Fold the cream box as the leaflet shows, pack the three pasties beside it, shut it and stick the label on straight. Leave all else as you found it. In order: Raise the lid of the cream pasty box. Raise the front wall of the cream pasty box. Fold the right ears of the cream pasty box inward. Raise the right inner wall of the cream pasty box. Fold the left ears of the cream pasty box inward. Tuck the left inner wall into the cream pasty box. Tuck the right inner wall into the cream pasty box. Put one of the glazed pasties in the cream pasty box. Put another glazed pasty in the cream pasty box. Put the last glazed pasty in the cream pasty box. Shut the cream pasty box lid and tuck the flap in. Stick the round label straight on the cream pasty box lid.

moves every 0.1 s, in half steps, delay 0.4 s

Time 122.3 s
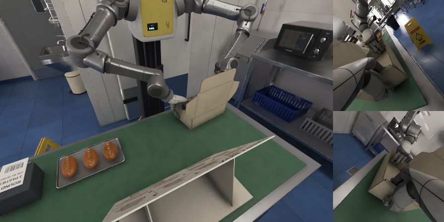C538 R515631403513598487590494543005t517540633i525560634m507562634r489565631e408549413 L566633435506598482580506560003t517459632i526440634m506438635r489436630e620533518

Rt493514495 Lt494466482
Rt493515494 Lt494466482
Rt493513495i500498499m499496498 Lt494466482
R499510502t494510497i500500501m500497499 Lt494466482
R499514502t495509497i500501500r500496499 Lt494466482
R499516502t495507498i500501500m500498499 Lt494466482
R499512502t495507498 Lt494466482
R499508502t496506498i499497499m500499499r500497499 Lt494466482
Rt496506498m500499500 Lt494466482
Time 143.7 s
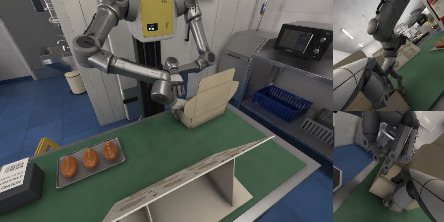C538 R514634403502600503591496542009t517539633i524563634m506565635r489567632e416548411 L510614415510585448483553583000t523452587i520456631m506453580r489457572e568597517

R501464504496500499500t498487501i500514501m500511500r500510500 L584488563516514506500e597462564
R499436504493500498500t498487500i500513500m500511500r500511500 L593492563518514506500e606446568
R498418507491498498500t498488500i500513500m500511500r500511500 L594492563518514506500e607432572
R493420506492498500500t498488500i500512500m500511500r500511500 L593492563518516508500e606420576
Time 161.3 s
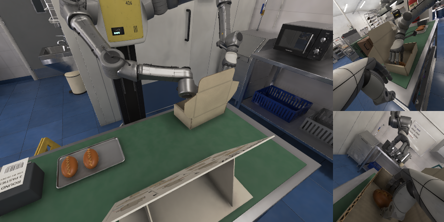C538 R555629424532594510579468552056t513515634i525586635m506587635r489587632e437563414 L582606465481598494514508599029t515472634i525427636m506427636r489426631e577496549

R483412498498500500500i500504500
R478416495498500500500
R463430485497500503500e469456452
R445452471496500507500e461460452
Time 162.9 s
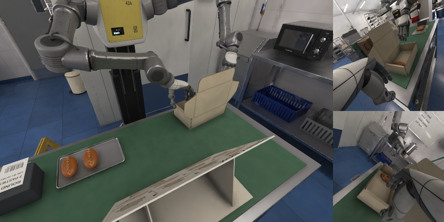C538 R511607398512599496584492553064t512511634i525591635m506591635r489591632e401541385 L582606465481598494514508599029t515472634i525427636m506427636r489426631e577496549

R396508442499504504500
R399508443500504502500e424484501
R399508443502506501500
R399508443500506502500
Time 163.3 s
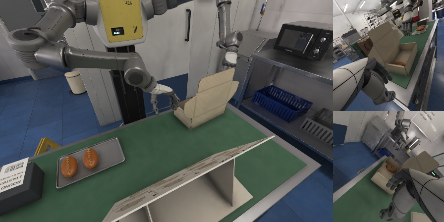C538 R491607386506599492586499551064t512511634i525591635m506591635r489591632e385536381 L582606465481598494514508599029t515472634i525427636m506427636r489426631e577496549

R399508443500506502500
R399508443500506500500
R399508443500506500500
R399508443500506500500e442490517
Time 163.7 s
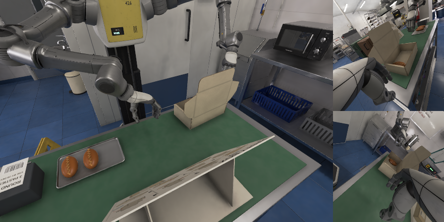C538 R471609374505600492588500548064t512511634i525591635m506591635r489591632e368533381 L582606465481598494514508599029t515472634i525427636m506427636r489426631e577496549

R401506445500506502500e454488514
R399508445500506502500e456492515
R399508445500506500500e457496517
R399508443500506500500
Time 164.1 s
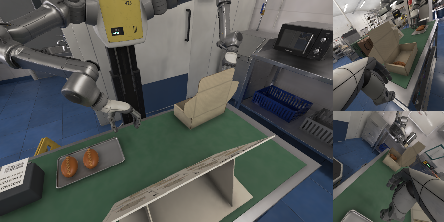C538 R450611362505600491590500544064t512511634i525591635m506591635r489591632e352532385 L582606465481598494514508599029t515472634i525427636m506427636r489426631e577497549

R399508443500506502500
R406508448500504502500
R440504466
R476500488500502500500
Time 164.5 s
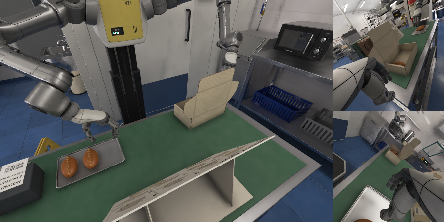C538 R430613351504600491591499541064t512511634i525591635m506591635r489591632e341530389 L582606465481598494514508599029t515472634i525427636m506427636r489426631e577496549

hold
hold
hold
hold
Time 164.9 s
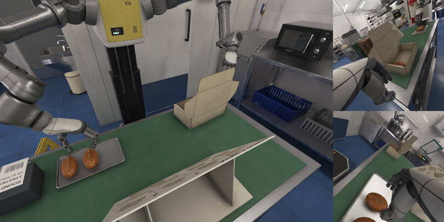C538 R415614342504600492592499539064t512511634i525591635m506591635r489591632e335531392 L582606465481598494514508599029t515472634i525427636m506427636r489426631e577496549

R500500500
hold
hold
hold
R503526503500498500500
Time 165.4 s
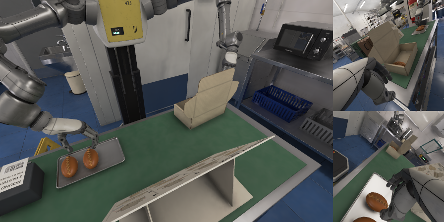C538 R415614342504600492593500538064t512511634i525591635m506591635r489591632e335530392 L582606465481598494514508599029t515472634i525427636m506427636r489426631e577496549

R502554501500494502500e529532493
R502564501e533536492
R500552500
R499546502
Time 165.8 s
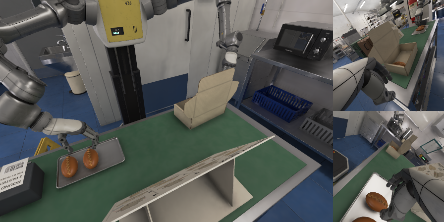C538 R415614342504600492593500538064t512511634i525591635m506591635r489591632e335531392 L582606465481598494514508599029t515472634i525427636m506427636r489426631e577496549

R499542504
R499526502
hold
hold
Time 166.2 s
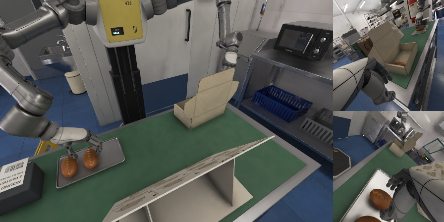C538 R416625341503600492591500540064t512511634i525591635m506591635r489591632e340537391 L582606464481598494514508599029t515472634i525427636m506427636r489426631e577496549

hold
Rt501505500i500497500m500496500r500497500
Rt501506500i500495500m500495500r500495500
Rt501506500i500495500m500495500
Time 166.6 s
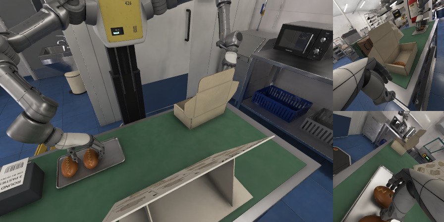C538 R416631342503600492592500540064t512511634i525591635m506591635r489591632e342541391 L582606465481598494514508599029t515472634i525427636m506427636r489426631e577496549

Rt501504500i500495500m500495500r500495500
Rt501504500i500495500m500495500r500495500
Rt500499500i500495500m501500500r500495500
Ri500495500r500494500
Rt500501500i500499500m500499499
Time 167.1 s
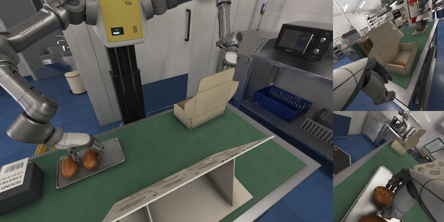C538 R416631342503600492592500540055t513516634i525587635m506587636r489587632e342541391 L582606465481598494514508599029t515472634i525427636m506427636r489426631e577496549

Rt501507500i500498500m500497500
Rt501512499i499497499m500496499
Rt501513498i499495499m500496499
Rt501511499i499494499
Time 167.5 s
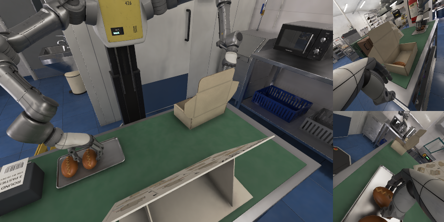C538 R416631342503600492592500540052t513516634i525582636m507585636r489581632e342541391 L582606465481598494514508599029t515472634i525427636m506427636r489426631e577496549

Rt501511498i500493499m500494499r500498500
Rt500511499
Rt500511498i500493499
Rt500511498r500498499
Rt500511498
R500474502t500511498
R503432505t500511498
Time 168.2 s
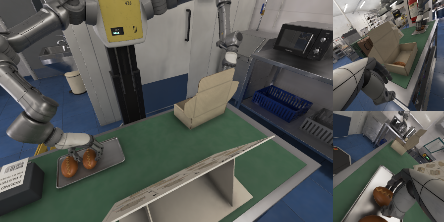C538 R416631342503600492592501540047t513519634i525581635m507583635r489577632e342541391 L582606465481598494514508599029t515472634i525427636m506427636r489426631e577496549

R511402510t500511498e482442494
R519398516t500511499
R533416525500498500500t500511499
R550438533t500511499
R569462542499498502500t500512498m499496499
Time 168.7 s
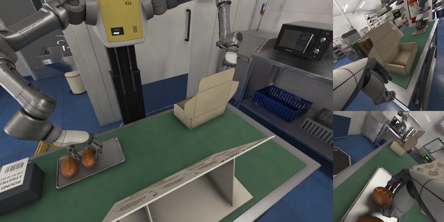C538 R417626342503600492592501540047t513519634i525580635m507583635r489576631e340538391 L582606464481598494514508599029t515472634i525427636m506427636r489426631e577496549

R581482551499496504500t500512498e537492482
R591494557499496502500t500511498e552498476
R594496561499496502500t500511498e556504477
R594498563497498503500t500511498
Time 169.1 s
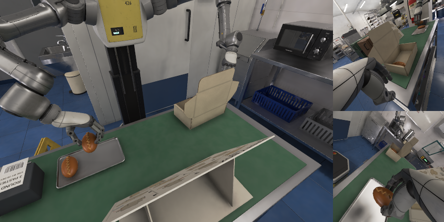C538 R423609346503600491591501541047t513519634i525580635m507583635r489576631e337528390 L582606465481598494513508599029t515472634i525427636m506427636r489426631e577496549

R594498563497498503500t500511498
R594498561499496502500t500511498
R596498560499496502500t500511498
R594500561497496503500t500511498e585514484
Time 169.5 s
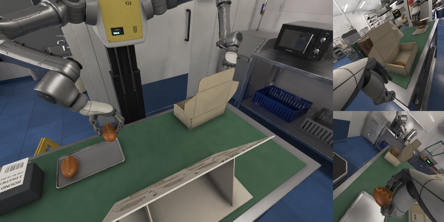C538 R441607357500600490590504543047t513519634i525580635m506583635r489576631e346527386 L582606465481598494514508599029t515472634i525427636m506427636r489426631e577497549

R594498561t500511498i499494499e590512487
R594498561499498502500t500511499e591512491
R594498561497496503500t500511499
R592498561497496503500t500511498
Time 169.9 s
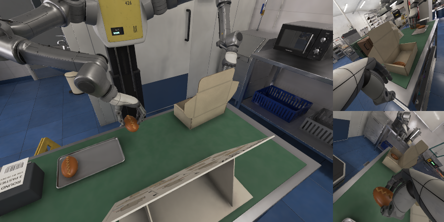C538 R461607369497599489589507545047t513519634i525580635m506583635r489576631e360530382 L582606465481598494514508599029t515472634i525427636m506427636r489426631e577496549

R592498561496496501500t500511498m500496499
R594498561499496502500t500511498
R594498561499496502500t500511498
R594498561497498503500t499511498e607504522
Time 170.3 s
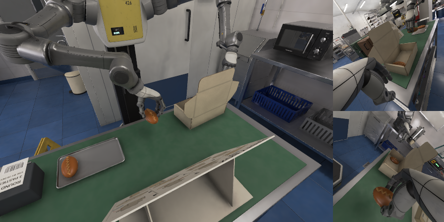C538 R481607381494599487588511547047t513519634i525580635m506583635r489576631e378532380 L582606465481598494513508599029t515472634i525427636m506427636r489426631e577496549

R592498561496498501500t499511498e608502528
R592500559496498501500t499511498
R586502554498496500500t499511498
R571514544498496500500t499511498
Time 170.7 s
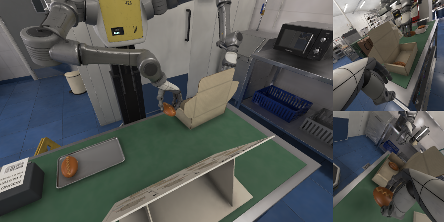C538 R500607393492599486586514549047t513519634i525580635m506583635r489576631e398535382 L582606465481598494513508599029t515472634i525427636m506427636r489426631e577496549

R549532531498498500500t499511499
R528554513t499511499
R511566501t499511498
R501568496t499511498
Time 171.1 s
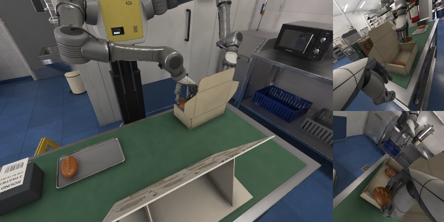C538 R520608405490598484585517550047t513519634i525580635m506583635r489576631e419535389 L582606465481598494514508599029t515472634i525427636m506427636r489426631e577496549

R497560497t499511498
R497548497t499511498e513526517
R498542499t499511498e515522517
R498530499t499511498
